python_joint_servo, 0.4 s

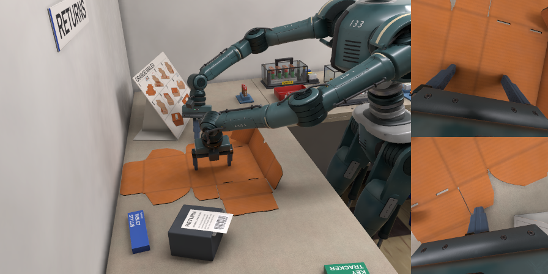R joints 78 27 -104 54 104 -57 -58, 608 -191 34, 11 24 -96, 98 -18 7, 0. L joints 68 11 -88 48 97 -60 -60, 574 18 18, 0 -42 -91, -100 -1 0, 104. Torso joints 447. Base. Camera 674 1203 681, -6 -90 -43, -99 11 -8
right.servo_j([1.370, 0.470, -1.809, 0.936, 1.816, -0.996, -1.014])
right.gripper.move(0.000)
left.servo_j([1.195, 0.193, -1.530, 0.835, 1.700, -1.054, -1.047])
left.gripper.move(0.104)
torso.move(0.447)
base.move(0.000, 0.000, 0.000)

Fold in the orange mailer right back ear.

right.servo_j([1.400, 0.433, -1.872, 0.929, 1.732, -1.026, -0.937])
left.servo_j([1.174, 0.184, -1.540, 0.825, 1.688, -1.032, -1.054])
left.gripper.move(0.105)
torso.move(0.446)
